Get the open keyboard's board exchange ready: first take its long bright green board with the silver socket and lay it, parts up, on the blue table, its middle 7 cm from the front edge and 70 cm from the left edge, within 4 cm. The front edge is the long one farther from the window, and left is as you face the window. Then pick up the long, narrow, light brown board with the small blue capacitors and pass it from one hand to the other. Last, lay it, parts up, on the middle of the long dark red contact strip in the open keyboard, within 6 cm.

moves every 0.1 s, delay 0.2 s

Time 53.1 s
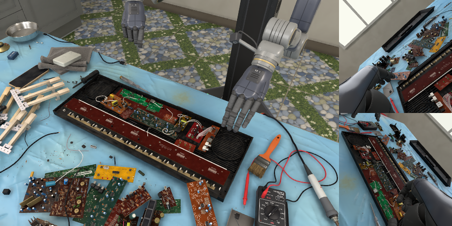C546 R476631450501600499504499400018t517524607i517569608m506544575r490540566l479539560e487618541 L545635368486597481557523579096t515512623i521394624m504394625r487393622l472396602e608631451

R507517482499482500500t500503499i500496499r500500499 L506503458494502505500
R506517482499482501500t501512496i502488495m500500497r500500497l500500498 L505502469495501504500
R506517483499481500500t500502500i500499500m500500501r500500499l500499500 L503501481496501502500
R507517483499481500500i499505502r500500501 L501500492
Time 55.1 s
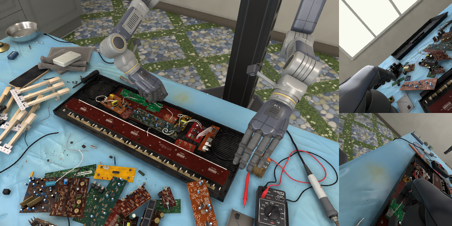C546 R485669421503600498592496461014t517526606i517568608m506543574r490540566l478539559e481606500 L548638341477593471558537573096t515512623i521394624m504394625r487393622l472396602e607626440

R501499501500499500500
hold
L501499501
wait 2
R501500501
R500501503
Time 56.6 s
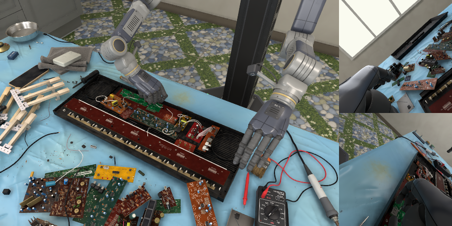C546 R485673422503600499592497461014t517526606i517568608m506543574r490540566l478539559e481607501 L548638341477593471558537573096t515512623i521394624m504394625r487393622l472396602e608626440

R501504501
R500503501
R500504501
R501499501
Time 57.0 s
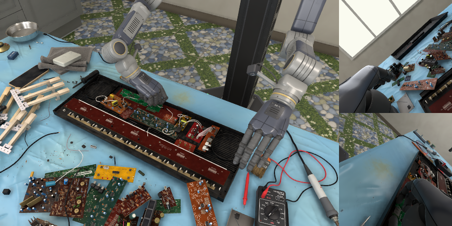C546 R485675422503600499592496461014t517526606i517567607m506543574r490540566l478539559e482607500 L548638341477593471558537573096t515512623i521394624m504394625r487393622l472396602e608626440

R500499501t500500501
hold
hold
hold
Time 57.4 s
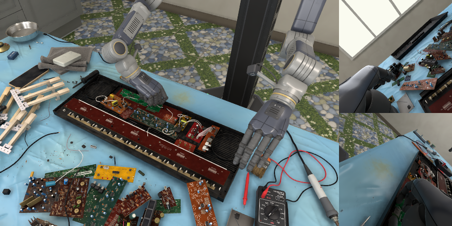C546 R485675422503600499592496461014t517526606i517568607m506543574r490540566l478539559e482608500 L548638341477593471558537573096t515512623i521394624m504394625r487393622l472396602e607626440

hold
Rt500504500i500496501
Rt500505500
Ri500495500
Rt500499500i501495500
Rt500497499i500495500
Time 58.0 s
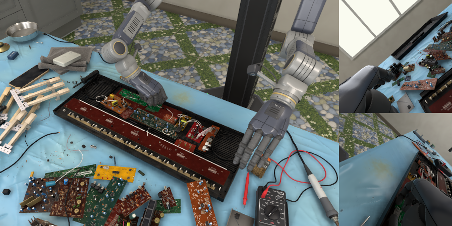C546 R485674422503600499592497461010t517529607i517565608m506543574r490540566l478539559e482607500 L549638341477593471558537573096t515512623i521394624m504394625r487393622l472396602e608626440

Ri500495500
Ri500495501
Ri500495500
Ri500495500
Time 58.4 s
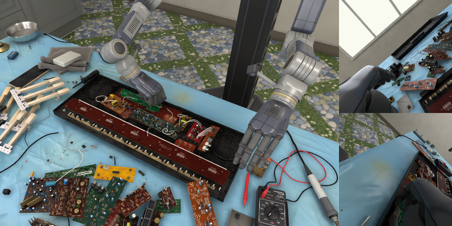C546 R485674422503600499592497461009t517527606i518559608m506543574r490540566l478539559e482607500 L548638341477593471558537573096t515512623i521394624m504394625r487393622l472396602e608626440

Ri500499500
Rt500504499i500498499m500500499r500500499
Rt501508498i501495497m500500497r500500497l501500497
Rt501510497i501493496
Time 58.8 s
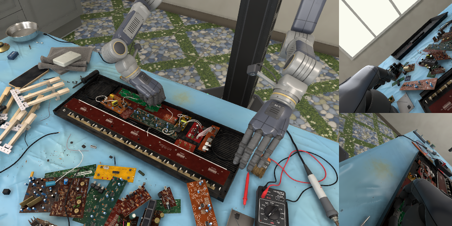C546 R485674422503600499592497461008t517526606i519556608m506543574r490540566l478539559e482607500 L549638341477593471558537573096t515512623i521394624m504394625r487393622l472396602e608626440

Rm500500497r500500497
R501500501i502491495m500500497r500500497l501501498
Rt501505496i502491495m500500497l501501498
Rm500500497r500500497l500500498
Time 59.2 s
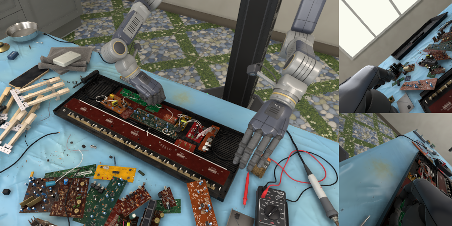C546 R485674422503600499592497461004t517531607i518557608m506544571r490540562l479539556e482607500 L548638341477593471558537573096t515512623i521394624m504394625r487393622l472396602e607626440

R501500501m500500497r500500497l500500498
R501497501499500498500
R501494501498499496500m500500497r500501498l500501498
R501492501497499495500
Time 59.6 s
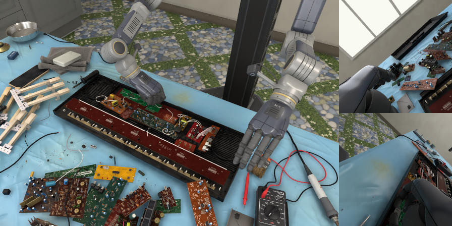C546 R485674422503600499592497461004t517532607i519557608m506544567r490540559l479540554e482607500 L548638341477593471558537573096t515512623i521394624m504394625r487393622l472396602e607626440

R501493501497500496500
R501496501499500498500m500501498r499501499l500501499
hold
hold
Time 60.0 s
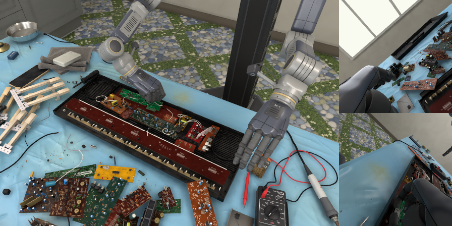C546 R485672422509599495592490462003t518532607i519557608m506544565r490541558l479541552e482608501 L548638341477593471558537573096t515512623i521394624m504394625r487393622l472396602e608626440

Rr500501499
hold
hold
R501499502
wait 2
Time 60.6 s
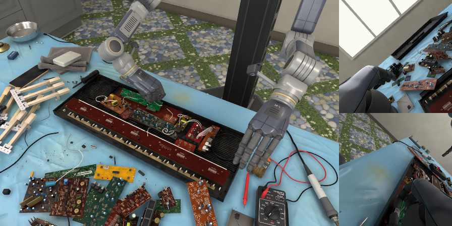C546 R485672422509599495592490462004t518532607i519557608m506545563r490542556l478542551e482607500 L548638341477593471558537573096t515512623i521394624m504394625r487393622l472396602e608626440

R501499501
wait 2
R501498500500502499500
R501498499499503499500
R504498497499503499500
R508498496499503499500
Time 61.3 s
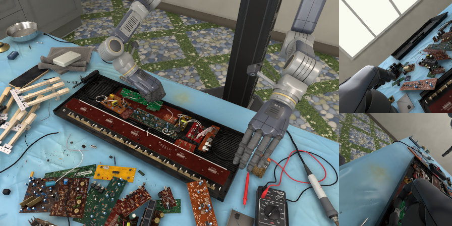C546 R485671422510599495591489461004t518532607i519557608m506545563r490542556l478542551e482608501 L548638341477593471558537573096t515512623i521394624m504394625r487393622l472396602e608626440

R514497493499502499500
R518497490499501499500
R521497489499500498500
R523496488499500497500
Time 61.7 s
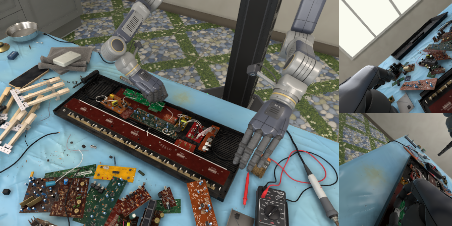C546 R488671420511599493590487457004t518532607i519557608m506545563r490542556l478542551e483609502 L548638341477593471558537573096t515512623i521394624m504394625r487393622l472396602e608626440

R524494487498500496500
R525493487498500496500
R525490487499500499500e503498492
R525486488500500502500e500496493
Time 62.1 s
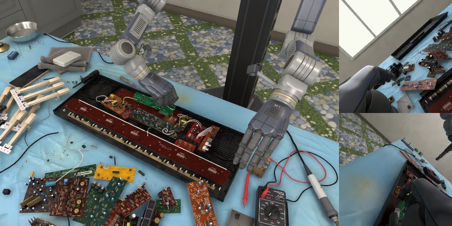C546 R498669414515598492589483458004t518532607i519557608m506545563r490542556l478542551e486610498 L548638341477593471558537573096t515512623i521394624m504394625r487393622l472396602e608626440

R528484493501500506500
R532485499501500508500
R537491507499500508500
R540496514496500506500
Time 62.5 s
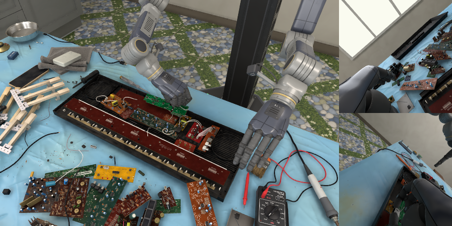C546 R510664409512599492589485458004t518532607i519557608m506545563r490542556l478542551e487610496 L548638341477593471558537573096t515512623i521394624m504394625r487393622l472396602e608626440

R542499517495500505500
R541501517495500505500e507513516
R534506513496500504500
R524511509497500503500
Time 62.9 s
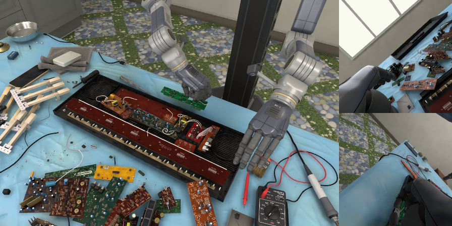C546 R526662413502599488590493458004t518532607i519557608m506545563r490542556l478542551e489616503 L549638341477593471558537573096t515512623i521394624m504394625r487393622l472396602e607626440

R516517506
R510519504
R507516503
R505511502
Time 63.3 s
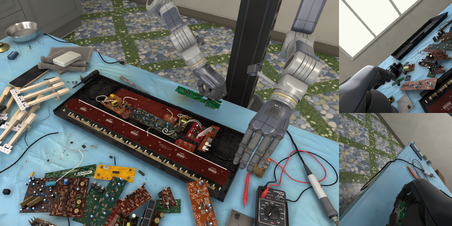C546 R538666417497599484591495458004t518532607i519557608m506545563r490542556l478542551e493620507 L549638341477593471558537573096t515512623i521394624m504394625r487393622l472396602e607626440

R503506502
hold
hold
hold
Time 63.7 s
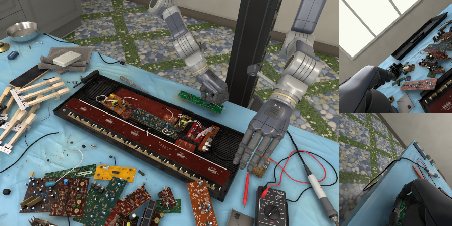C546 R540672418498599484591495458004t518532607i519557608m506545563r490542556l478542551e495622508 L549638341477593471558537573096t515512623i521394624m504394625r487393622l472396602e607626440

Rt499505495i501492496r500501499
hold
R499499500
hold
hold
